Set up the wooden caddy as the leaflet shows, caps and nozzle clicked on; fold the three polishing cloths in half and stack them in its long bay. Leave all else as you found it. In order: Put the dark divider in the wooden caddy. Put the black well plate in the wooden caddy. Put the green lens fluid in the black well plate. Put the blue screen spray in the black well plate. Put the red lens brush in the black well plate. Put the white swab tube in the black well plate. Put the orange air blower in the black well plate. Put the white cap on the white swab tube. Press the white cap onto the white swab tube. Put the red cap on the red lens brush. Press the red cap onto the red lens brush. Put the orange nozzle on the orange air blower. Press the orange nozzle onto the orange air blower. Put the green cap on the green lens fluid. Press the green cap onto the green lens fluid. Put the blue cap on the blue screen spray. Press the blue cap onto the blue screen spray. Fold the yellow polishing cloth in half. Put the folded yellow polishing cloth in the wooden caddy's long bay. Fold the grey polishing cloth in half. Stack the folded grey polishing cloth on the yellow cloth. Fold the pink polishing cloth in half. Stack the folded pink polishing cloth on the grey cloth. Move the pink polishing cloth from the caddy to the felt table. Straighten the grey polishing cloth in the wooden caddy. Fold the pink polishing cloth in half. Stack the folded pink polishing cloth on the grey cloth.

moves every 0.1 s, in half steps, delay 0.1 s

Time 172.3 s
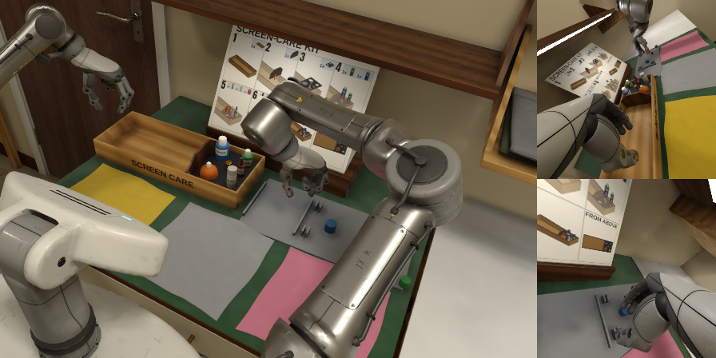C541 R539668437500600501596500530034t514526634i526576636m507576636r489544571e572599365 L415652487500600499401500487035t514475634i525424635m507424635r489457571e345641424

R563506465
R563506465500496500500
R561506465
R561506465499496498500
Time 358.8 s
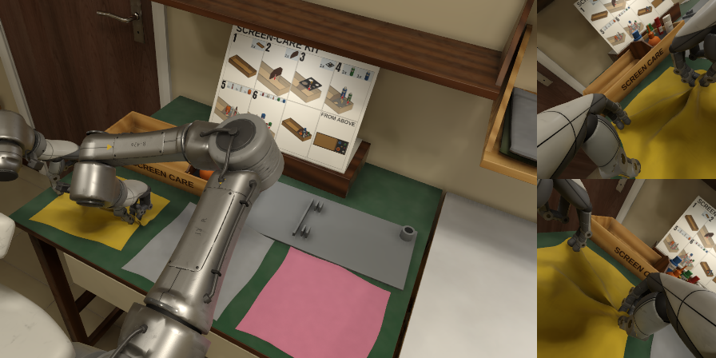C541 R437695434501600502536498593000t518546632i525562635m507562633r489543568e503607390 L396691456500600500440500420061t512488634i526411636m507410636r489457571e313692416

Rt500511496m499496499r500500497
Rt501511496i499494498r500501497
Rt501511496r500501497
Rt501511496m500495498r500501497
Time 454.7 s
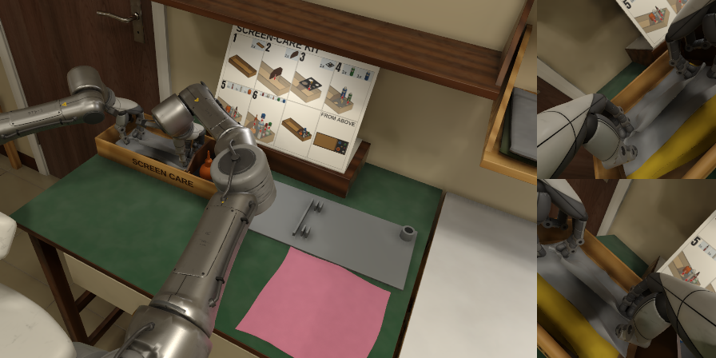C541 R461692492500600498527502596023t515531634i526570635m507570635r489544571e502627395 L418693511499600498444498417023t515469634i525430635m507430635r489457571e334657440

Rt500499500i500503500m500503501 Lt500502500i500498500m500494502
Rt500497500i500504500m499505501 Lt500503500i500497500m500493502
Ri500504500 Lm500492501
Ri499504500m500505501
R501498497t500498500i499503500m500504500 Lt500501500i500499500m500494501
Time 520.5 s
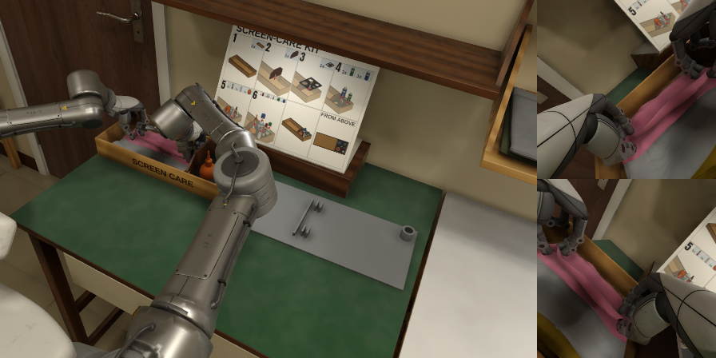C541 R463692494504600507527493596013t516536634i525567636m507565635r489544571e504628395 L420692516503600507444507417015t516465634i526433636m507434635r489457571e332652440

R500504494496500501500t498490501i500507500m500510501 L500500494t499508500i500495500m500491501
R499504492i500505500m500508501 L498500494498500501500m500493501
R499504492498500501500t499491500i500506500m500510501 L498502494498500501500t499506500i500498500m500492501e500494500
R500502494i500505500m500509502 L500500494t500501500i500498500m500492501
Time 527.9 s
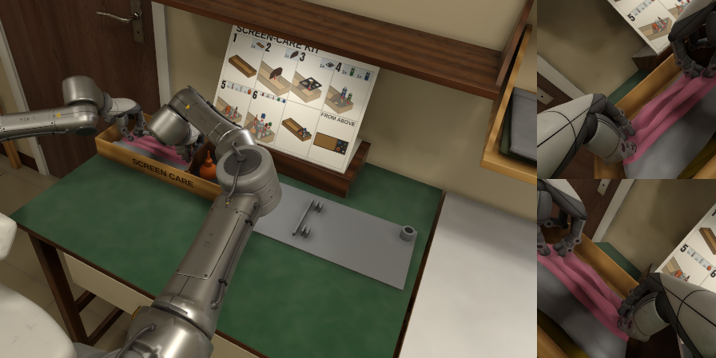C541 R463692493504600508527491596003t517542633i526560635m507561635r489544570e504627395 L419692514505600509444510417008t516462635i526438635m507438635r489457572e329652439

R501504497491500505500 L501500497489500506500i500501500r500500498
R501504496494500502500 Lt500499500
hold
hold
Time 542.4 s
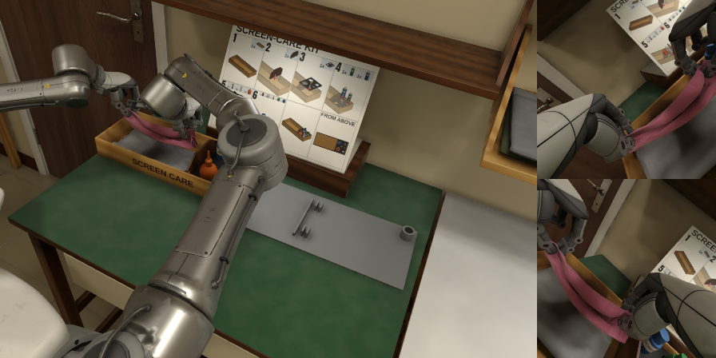C541 R462672492506599512527487595001t518544632i525561635m507561634r489547561e506608393 L419671513506599513445514418000t518455632i525439635m506439634r489454561e326635438

Rt500508497e494486506 Lt500492497e502484499
R501500497502500499500t500508497e494488506 Lt500492497e504486501
Rt500508497e496490506 Lt500492497e504488501
R501498496t500508497e496490506 Lt500492497e504488501
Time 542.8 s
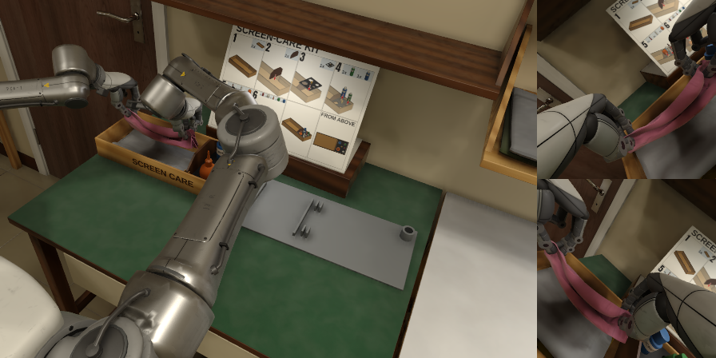C541 R462672492506599513527486595001t518544632i525561635m507561634r489547561e505604394 L418671513506599512445513418000t518455632i525439635m506439634r489454561e326631437

Rt500508497e496490506 Lt500492497e504488501
Rt500508497e494490506 Lt500492497e506488500
Rt500508497e494490506 Lt500492497e506486498
Rt500508497e492488507 Lt500492497e506484498
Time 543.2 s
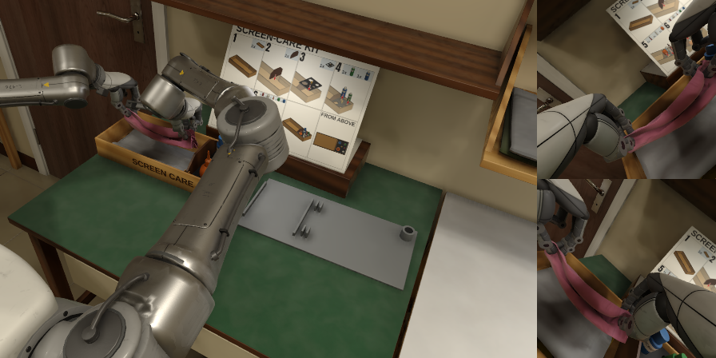C541 R461672492506599513527486595001t518544632i525561635m507561634r489547561e505601395 L419671513506599512445514418000t518455632i525439635m506439634r489454561e326628437

Rt500508497e492488507 Lt500492497e506484498
Rt500508497e492488507 Lt500492497e506484498
Rt500508497e491488505 Lt500492497e508484497
Rt500508497e491488505 Lt500492497e508484497
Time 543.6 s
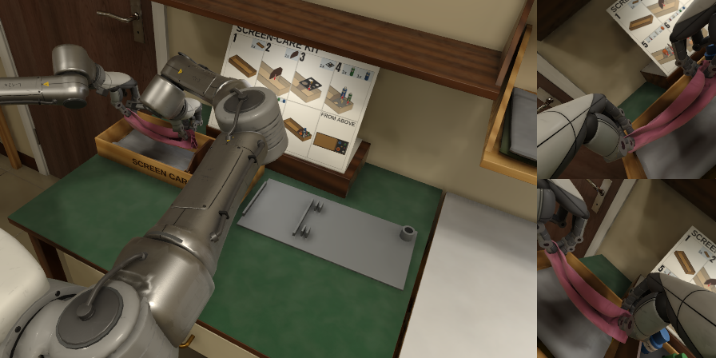C541 R461672492506599513527486595001t518544632i525561635m507561634r489547561e504597396 L418671513506599512445514418000t518455632i525439635m506439634r489454561e327624436

Rt500508497e489490506 Lt500492497e508484497
Rt500508497e489490506 Lt500492497e508484497
R501496497t500508497e489490504 Lt500492497e510484499
Rt500508497e489490504 Lt500492497e509484497
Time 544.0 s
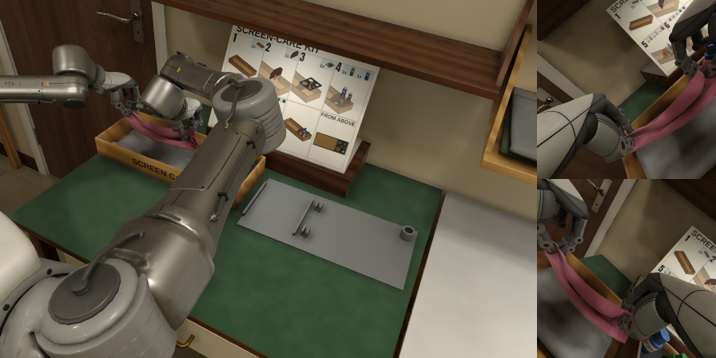C541 R461672492506599513527486595001t518544632i525561635m507561634r489547561e503593397 L418671513506599512445514418000t518455632i525439635m506439634r489454561e327620436

Rt500508497e489490504 Lt500492497e509484497
Rt500508497e489490504 Lt500492497e509484497
Rt500508497e491494503 Lt500492497e509488497
Rt500508497e490496501 Lt500492497e510490499
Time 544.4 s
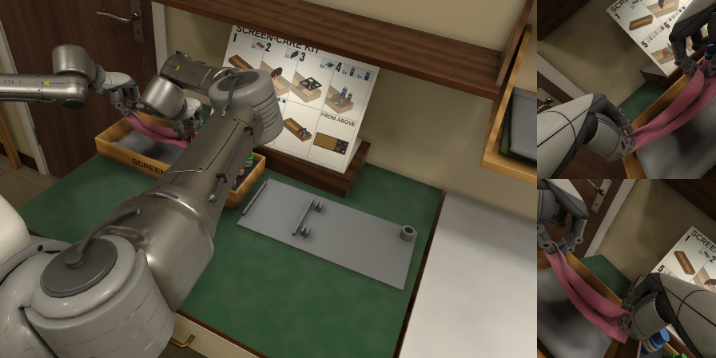C541 R461672492506599513527486595001t518544632i525561635m507561634r489547561e502590397 L418672513506599512445513418000t518455632i525439635m506439634r489454561e328617435

Rt500508497e490498501 L501496497t500492497e508492499
R501496496t500508497e492500501 Lt500492497e508494499
Rt500508497e496500499 Lt500492497
Rt500508497 Lt500492497
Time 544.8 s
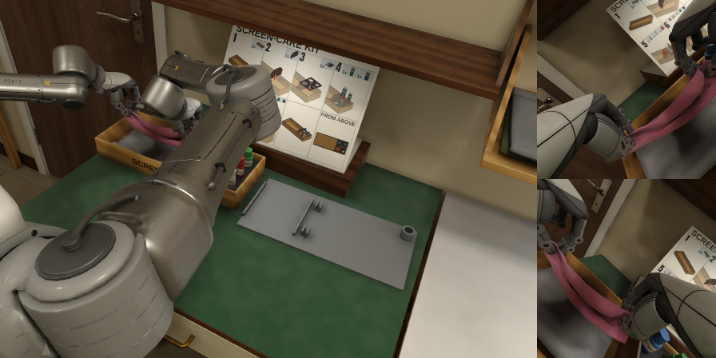C541 R461672492506599513527486595001t518544632i525561635m507561634r489547561e501588397 L418671513506599512445514418000t518455632i525439635m506439634r489454561e329615434

Rt500508497 Lt500492497
Rt500508497 Lt500492497
Rt500508497 Lt500492497
Rt500508497 Lt500492497
Rt500508497 Lt500492497
Rt500508497 Lt500492497
R501496496t500508497 L501494496t500492497
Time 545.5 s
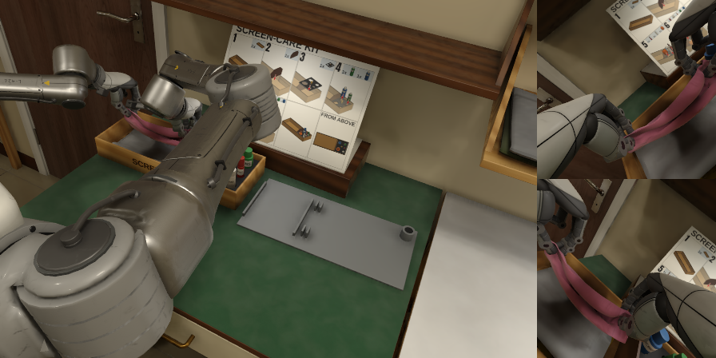C541 R461672492506599513527486595001t518544632i525561635m507561634r489547561e501588397 L418671513506599513445514418000t518455632i525439635m506439634r489454561e329615434

R500488489t500508497 L498488488t500492497
R500480481498498501500t500508497 L496480478500498500500t500492497
R496468472496496501500t500508497 L494470464498498501500t500492497
R495462463t500508497 L493462456496496501500t500492497
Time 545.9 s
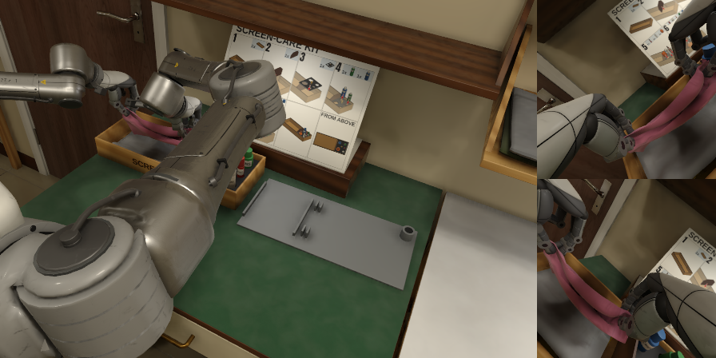C541 R461669489506599512526487596001t518544632i525561635m507561634r489547561e502586397 L418669510506599512445513417000t518455632i525439635m506439634r489454561e327614434

R495458457496498501500t500508497 L490460448496496501500t500492497
R493460450496496501500t500508497 L488462443496496501500t500492497
R489470440495496504500t500508497 L487470434496498501500t500492497
R489482432t500508497 L485482429494500502500t500492497e470482487
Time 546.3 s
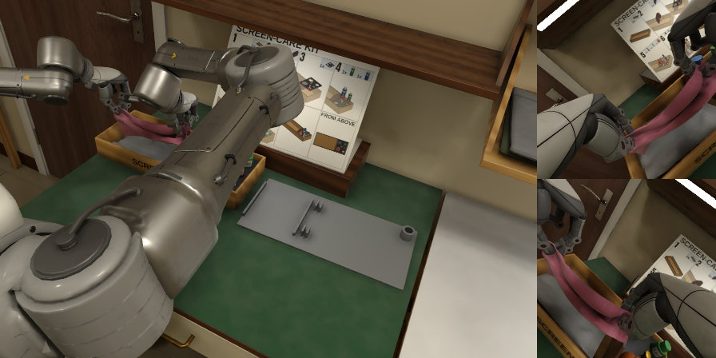C541 R459661479504599510524489597001t518544632i525561635m507561634r489547561e510577394 L415661497505599510447511416000t518455632i525439635m506439634r489454561e319610431

R485494422494500502500t500508497 L483492421494500502500t500492497e469486484
R482500413494500500500t500508497 L482500413494500502500t500492497e468490482
R481504409494500502500t500508497 L481504409495500504500t500492497e467496480
R479506410494500502500t500508497 L479506410495500504500t500492497
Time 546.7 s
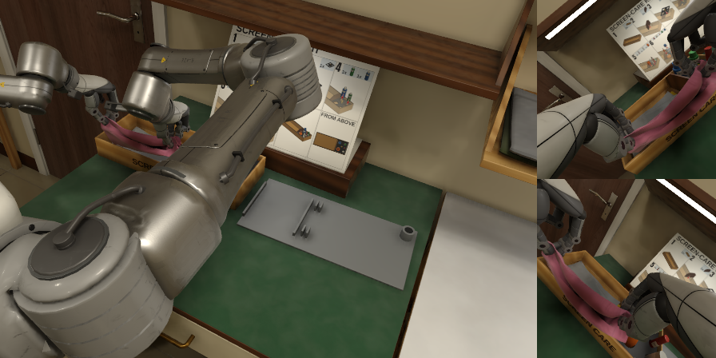C541 R455661462503600507524492597001t518544632i525561635m507561634r489547561e515573391 L411660480503600507448508415000t518455632i525439635m506439634r489454561e311607426

R479510412494500502500t500508497 L479510412494500502500t500492497
R477516413494500502500t500508497 L479518412494500502500t500492497
R478522414494500500500t500508497 L478524414494500502500t500492497
R476526415t500508497 L476528415t500492497
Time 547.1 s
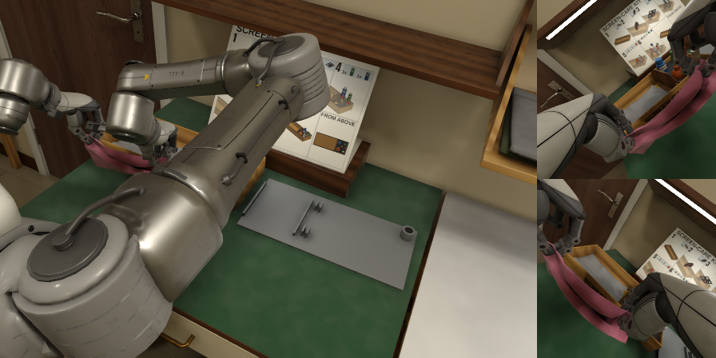C541 R451663446501600505524495597001t518544632i525561634m507561634r489547561e516572390 L407663464502600505448505415000t518455632i525439635m506439634r489454561e306608422

R476528415496500501500t500508497 L479528416496502501500t500492497
R476530415496500501500t500508497 L479528416496502501500t500492497
R478530414494500502500t500508497 L479530416494500502500t500492497e478514474
R479528418t500508497 L478530419t500492497e481512475
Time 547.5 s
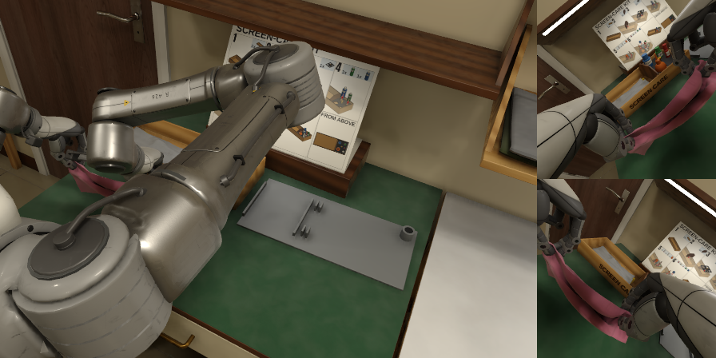C541 R445670426500600502524498597001t518544632i525561634m507561634r489547561e515577392 L401670445502600502447503415000t518455632i525439635m506439634r489454561e298613414

R485520440t500508497 L485522440497500503500t500492497e487516481
R489514464t500508497 L491514463t500492497e494512489
R495512479498500501500t500508497 L495510479t500492497e496502495
R496512482t500508497 L498510482t500492497e499488504
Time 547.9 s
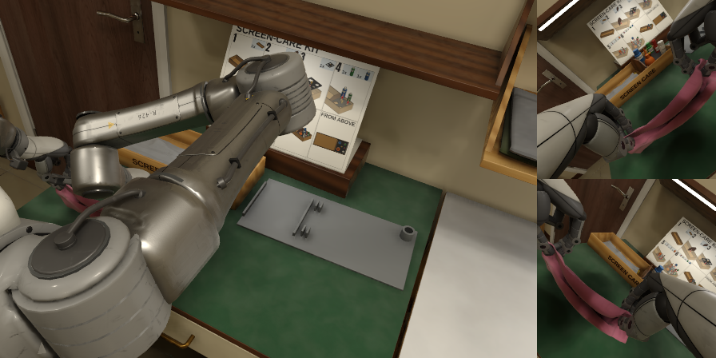C541 R443674417500600501524499597001t518544632i525561634m507561634r489547561e512581393 L398674436500600501447501415000t518455632i525439635m506439634r489454561e296615411

R495510480498500501500t500508497 L505510479498502501500t500492497e513440538
R497510480t500508497 L499510479t500492497e523396558
R499516485t500508497 L492514488t500492497e521420541
R501522491t500508497 L492520496498498501500t500492497e507474514
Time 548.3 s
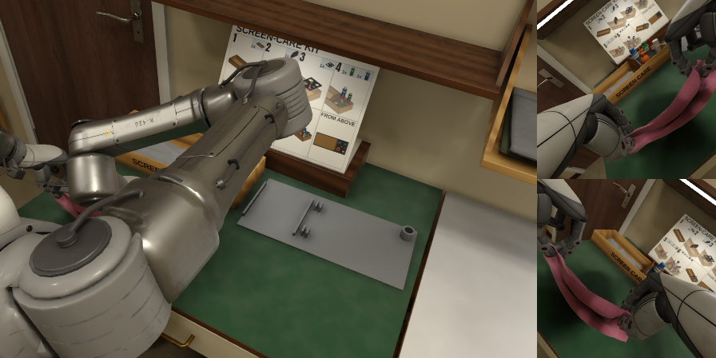C541 R442677414500600500524500597001t518544632i525561634m507561634r489547561e511584393 L398677433500600501447501415000t518455632i525439635m506439634r489454561e299601418

R503526501t500508497 L499526503t500492497e508508506
R504526511t500508497 L505528509t500492497e508516506
R509530518t500508497 L510528518t500492497e513518508
R512532521t500508497 L512530523t500492497e513520508
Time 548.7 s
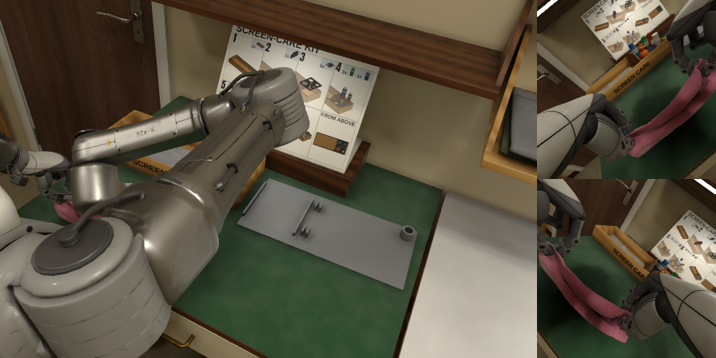C541 R443683416500600500524500597001t518544632i525561634m507561634r489547561e511588393 L398683435500600500447500415000t518455632i525439635m506439634r489454561e301604419

R512530523t500508497 L512528523t500492497e513518508
R510524522t500508497 L510526522t500492497e513514508
R509522518t500508497 L509522518t500492497e513512508
R509518514t500508497 L509518514t500492497e511512507
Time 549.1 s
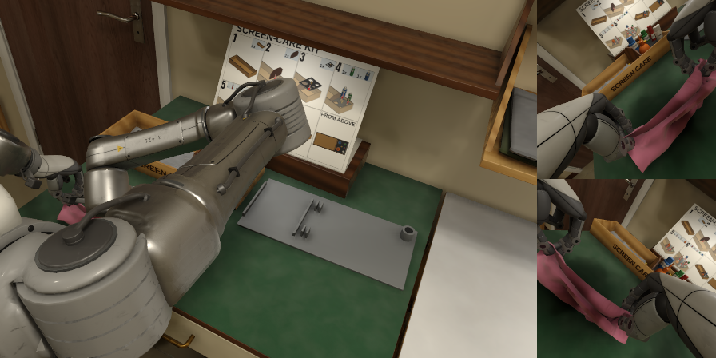C541 R445689421500600500524500597001t518544632i525561634m507561634r489547561e512591393 L400689440500600499447499415000t518455632i525439635m506439634r489454561e304607421

R508514510t500508497 L506512511t500492497e508510504
R505508507t500508497 L505508507502500499500t500492497e506504504
Rt500508497 Lt500492497e505504502
R501500497t500508497 L502500499t500492497
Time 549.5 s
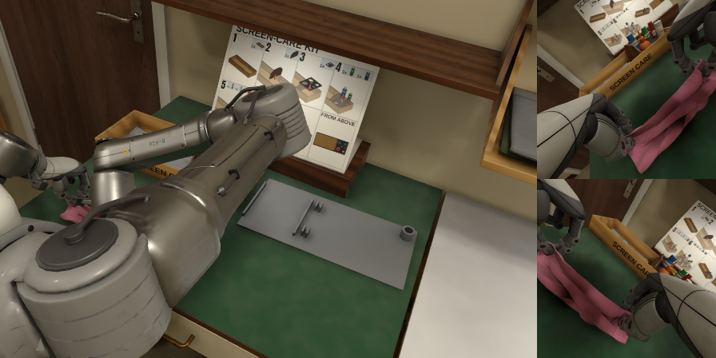C541 R446692423500600500524500597001t518544632i525561634m507561634r489547561e512593392 L402692442500600500447500415000t518455632i525439635m506439634r489454561e305609422

Rt500508497 Lt500492497
Rt500508497 Lt500492497
Rt500506498i500495499m500497499r500500499 Lt500494498i499504499
R501504496t500503499i500497499m500498499 L501504496502500499500t500497499i499502499m500502499r500500499
R498510494502500499500t499501500i500498500m500499500 L497508492504500499500t499499500i500501500m500501500
R497510492t499500500r500499501 L497510491t499500500r500500501
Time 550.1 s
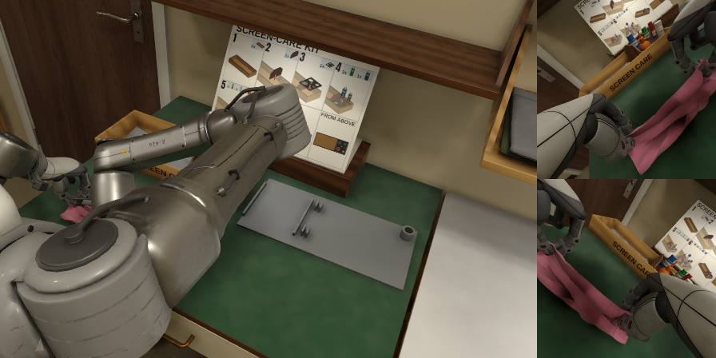C541 R446693423500600500524500597001t518544633i525561635m507561634r489547560e512594392 L401693442501600501447501415000t518455632i525438635m506439634r489454560e305610421

R499508492t499500500i500499500m500500501r500499502 L497508492t499501501m501500500r500501502
R500506494r500499503 L501506496i500501500r500501503
R501504497t499500500r500499503 L501504497t499501500i499500500r500501503
R503500501t499498501i500501500m500501500r500499504 L502502499t499502500i500499500m500499500r500501504
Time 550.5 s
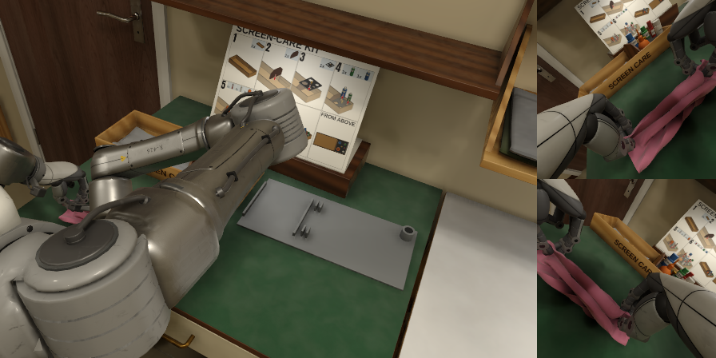C541 R445694422500600501524499597003t517542633i525560635m507562635r489546562e511595393 L401694441501600502447502415001t517456633i525439635m507439634r489455562e304611420

R503500503t499497501i500503500m500502500r500499506 L503500503t499504501m500498501r500501506
R504498505t499492501i500507501m500506500r500498507 L504500505t498509501i501495500m500494501r500502507
R505498507t499496500i500503500m500502500r500499505 L504498505t499507502i500497501m500497501r500501505
R505498507t499493500i500504500m500504500 L504498505t498509501i500495501m500495500
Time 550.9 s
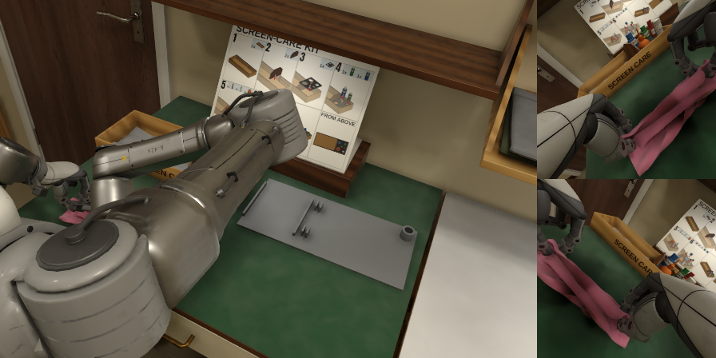C541 R446695423500600501524499597012t516537634i525565635m507565635r489543570e512595392 L401695442501600501447502415009t517461634i526436635m507435635r489457570e305611421

R504498505t499496500i500501500m500501500r500500501 L504498505i500498500m500499500
R504498505t499493500i500505500m500504500 L504500505t499509500i500496500m500496500
R504498505t499496500i500503500m500502500 L504500505t499505500i500499500m500499500
R504498505t499493500i500505500m500505500 L505500507t499507500i500497500m500496500
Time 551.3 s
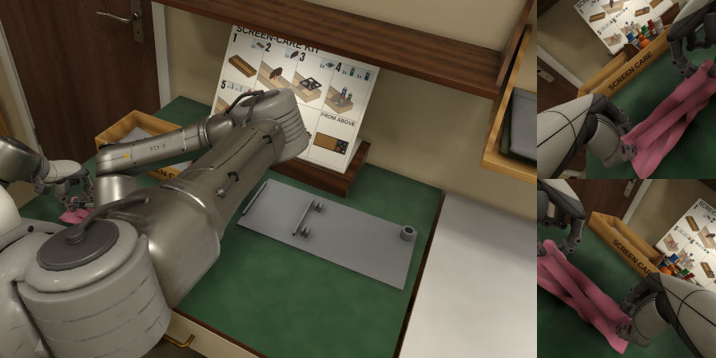C541 R446695425500600501524499597022t515531634i525568635m507568635r489543571e512595392 L402695443501600501447502415020t515468634i526432635m507432635r489457571e306611421

R504498505t500498500i500503500m500503500 L503498508t499505500m500498500
R505498507t499496500i500505500m500505500 L502498506t499507500i500495500m500495500
R505500507t500499500i500503500m500502500 L504500505t499504500i500497500m500498500
R504500505t499496500i500505500m500505500 L506500504t499506500i500495500m500495500
